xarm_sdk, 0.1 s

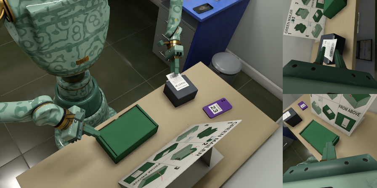R 458 -136 975, 44 55 -71, 78 -63 0, 0. L 369 366 891, 72 -52 -46, -50 7 -86, 30. Base. Camera 820 -301 1761, -41 42 -81, 63 77 8
right.set_servo_cartesian([457.9, -136.3, 975.2, -179.8, -44.7, 51.0])
right.set_gripper_position(0)
left.set_servo_cartesian([368.9, 366.1, 890.9, -117.9, -12.0, -119.6])
left.set_gripper_position(228)
base.move(0.0, 0.0, 0.0)

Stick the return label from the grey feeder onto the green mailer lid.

right.set_servo_cartesian([457.8, -136.3, 975.2, -179.8, -44.7, 51.0])
left.set_servo_cartesian([368.5, 365.7, 890.7, -118.0, -12.0, -119.6])
left.set_gripper_position(0)
base.move(0.1, 0.0, 0.0)
